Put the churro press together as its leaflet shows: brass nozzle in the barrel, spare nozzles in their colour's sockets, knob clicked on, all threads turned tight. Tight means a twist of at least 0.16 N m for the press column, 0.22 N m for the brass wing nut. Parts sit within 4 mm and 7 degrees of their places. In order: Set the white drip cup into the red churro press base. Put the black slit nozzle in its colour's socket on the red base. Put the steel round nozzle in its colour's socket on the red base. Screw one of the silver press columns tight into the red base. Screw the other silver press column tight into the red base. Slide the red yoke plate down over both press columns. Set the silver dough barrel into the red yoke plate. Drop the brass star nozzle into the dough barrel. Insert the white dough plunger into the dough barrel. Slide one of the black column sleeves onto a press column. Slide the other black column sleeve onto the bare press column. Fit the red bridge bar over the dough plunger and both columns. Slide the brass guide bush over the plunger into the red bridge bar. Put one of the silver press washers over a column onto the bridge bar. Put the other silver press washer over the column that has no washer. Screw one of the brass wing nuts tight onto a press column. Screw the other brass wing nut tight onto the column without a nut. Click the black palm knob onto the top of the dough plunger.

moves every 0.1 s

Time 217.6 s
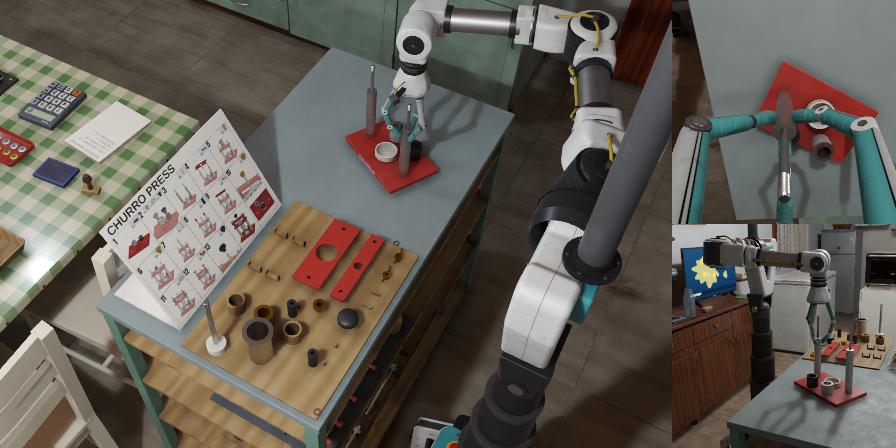C552 R546824572500600500464500593021t500484699i514508699m484510699e633743556

R501498498500574500500e502499499
R501498498500574500500
R501498498500574500500
R501498498500574500500
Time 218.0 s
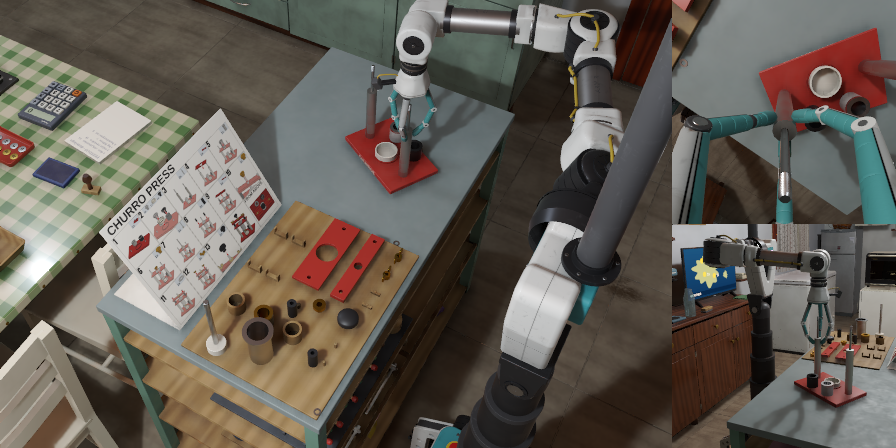C552 R545825572500600500544500590021t500484699i515508699m485510699e633743556

R501498498500574500500i486495495m510491496e500499500
R501498498500574500500t500510497i485494495m511490496
R501498497500574500500t500511497i483493494m513489495
R501498497500574500500t500512496i482493493
